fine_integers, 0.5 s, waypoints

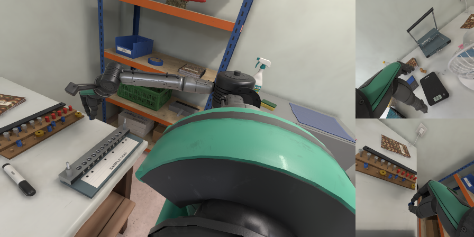R 519 -493 839, 5 -2 -100, 94 -34 5, 2, tips 16 34 125, 17 55 126, 6 46 63, -10 43 56, -22 41 51. L 516 242 1132, 0 0 -100, -100 0 0, 96, tips 15 12 123, 21 -106 124, 4 -106 125, -13 -107 122, -28 -104 102. Base. Head -72 30. Camera 128 -86 1227, 15 -82 -55, -93 -31 21
51880,-49258,83880,25355,17767,377,180,1560,3374,12469,1667,5548,12613,626,4559,6271,-993,4302,5574,-2181,4147,5066,51556,24168,113215,-22202,22202,-35,9600,1511,1202,12308,2106,-10567,12423,400,-10621,12530,-1251,-10690,12154,-2812,-10439,10221,0,0,0,-12554,5243

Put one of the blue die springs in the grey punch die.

44574,-50631,84021,18954,24643,630,0,1699,4369,12209,1804,4546,12272,624,4476,6338,-1004,4331,5559,-2142,4150,5056,51572,24175,113207,-22200,22197,-33,9600,1511,1202,12308,2106,-10567,12423,400,-10621,12530,-1251,-10690,12154,-2812,-10439,10221,-4,-2,1,-12543,5240
